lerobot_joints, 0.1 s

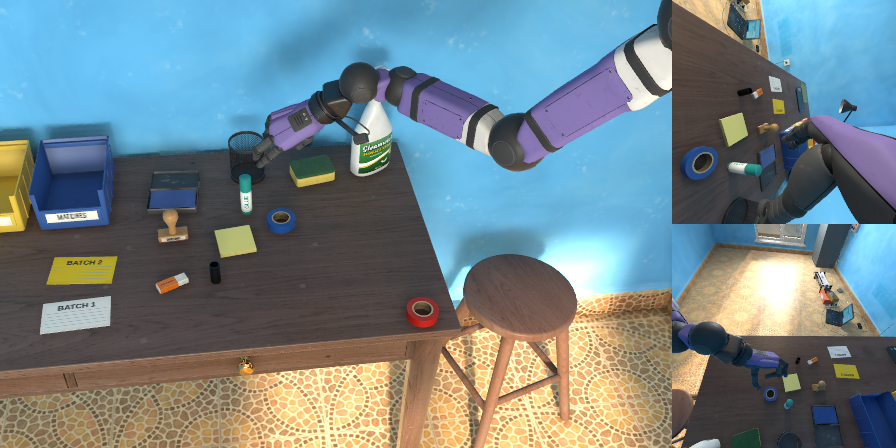R joints -39 29 69 -45 -47 -41, 410 518 961, 51 24 -83, -44 90 0, 80, tips 15 0 122, 24 95 122, 6 95 123, -9 31 78, -19 32 71. Torso joints 399. Base. Camera -820 614 1873, 73 -13 -67, -15 -99 3
{"j1.pos": -39.2, "j2.pos": 28.8, "j3.pos": 69.0, "j4.pos": -45.1, "j5.pos": -47.2, "j6.pos": -41.0, "grip.pos": 86, "thumb_x.pos": 15.0, "thumb_y.pos": 0.3, "thumb_z.pos": 122.1, "index_x.pos": 23.8, "index_y.pos": 94.9, "index_z.pos": 121.7, "middle_x.pos": 6.0, "middle_y.pos": 95.4, "middle_z.pos": 122.9, "ring_x.pos": -8.7, "ring_y.pos": 31.2, "ring_z.pos": 78.4, "little_x.pos": -18.6, "little_y.pos": 32.1, "little_z.pos": 70.6, "t1.pos": 398.7, "forward.pos": 0.0, "left.pos": 0.0, "turn_left.pos": 0.0}

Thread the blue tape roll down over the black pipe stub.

{"j1.pos": -39.2, "j2.pos": 28.9, "j3.pos": 69.5, "j4.pos": -45.5, "j5.pos": -47.6, "j6.pos": -40.5, "grip.pos": 86, "thumb_x.pos": 15.2, "thumb_y.pos": 0.4, "thumb_z.pos": 122.1, "index_x.pos": 23.8, "index_y.pos": 94.7, "index_z.pos": 121.5, "middle_x.pos": 5.9, "middle_y.pos": 95.6, "middle_z.pos": 122.9, "ring_x.pos": -8.8, "ring_y.pos": 31.2, "ring_z.pos": 77.6, "little_x.pos": -17.8, "little_y.pos": 32.7, "little_z.pos": 70.4, "t1.pos": 373.0, "forward.pos": -0.2, "left.pos": 0.0, "turn_left.pos": 0.0}
